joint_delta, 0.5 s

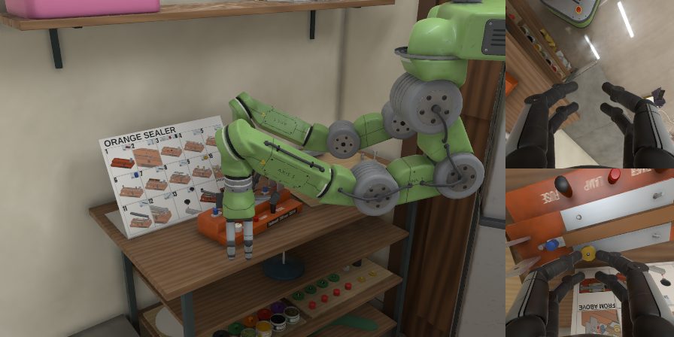R joints -15 29 25 59 120 148 79, 600 -59 91, 1 0 -100, 56 83 0, 18, tips 18 -18 146, 18 16 146, -18 15 145, -18 -16 145. L joints 25 -27 92 53 107 163 17, 424 360 143, 0 0 -100, -43 90 0, 35, tips 18 25 147, 18 -25 147, -18 -25 147, -18 25 147. Torso joints 688. Base. Camera 30 1192 716, 37 -85 -38, -92 -39 -1

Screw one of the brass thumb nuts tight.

R490463548487557424134510t500496501i500505501m500506501r500495501 L500500500501500500500501t500501500i500500500m500500500r500500500
